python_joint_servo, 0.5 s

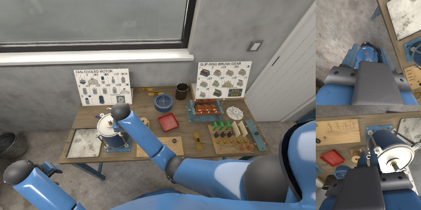R joints -37 20 99 0 -111 -140, 467 79 273, 11 8 -99, 4 100 9, 13. L joints 42 -6 122 0 -107 0, 333 442 224, 13 12 -98, 67 -75 0, 58. Torso joints 835. Base. Head -13 53. Camera 103 -16 953, 59 -13 -80, -22 -98 0
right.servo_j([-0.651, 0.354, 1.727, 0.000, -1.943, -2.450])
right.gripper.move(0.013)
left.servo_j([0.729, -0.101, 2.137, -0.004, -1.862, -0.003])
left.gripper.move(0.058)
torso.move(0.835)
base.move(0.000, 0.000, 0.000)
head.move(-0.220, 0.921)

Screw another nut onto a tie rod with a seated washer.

right.servo_j([-0.690, 0.499, 1.493, 0.006, -1.986, -2.808])
right.gripper.move(0.000)
left.servo_j([0.728, -0.102, 2.139, -0.004, -1.862, -0.002])
head.move(-0.218, 0.920)
